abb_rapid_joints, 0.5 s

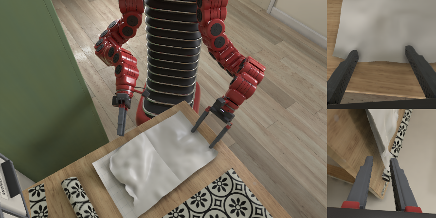R joints -13 2 28 35 22 -24 137, 663 -79 852, 92 12 -37, 36 4 93, 28. L joints 27 8 16 30 76 -32 156, 606 220 815, 60 -45 -66, -60 -80 0, 80. Torso joints 543. Camera 1039 149 1595, -56 -11 -82, -19 98 0
T_ROB_R: MoveAbsJ [-12.7,2.4,28.5,34.6,21.9,-23.6,136.6], vmax, fine, tool0;
T_ROB_R: g_MoveTo 28.0;
T_ROB_L: MoveAbsJ [26.7,8.2,16.2,30.3,75.9,-32.1,155.7], vmax, fine, tool0;
T_ROB_L: g_MoveTo 79.9;
Set_torso [543.0];

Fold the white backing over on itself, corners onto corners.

T_ROB_R: MoveAbsJ [-11.4,5.5,19.5,34.2,22.5,-29.1,141.2], vmax, fine, tool0;
T_ROB_R: g_MoveTo 24.0;
T_ROB_L: MoveAbsJ [25.6,8.1,16.6,30.1,75.0,-32.2,155.5], vmax, fine, tool0;
T_ROB_L: g_MoveTo 80.0;
Set_torso [542.2];
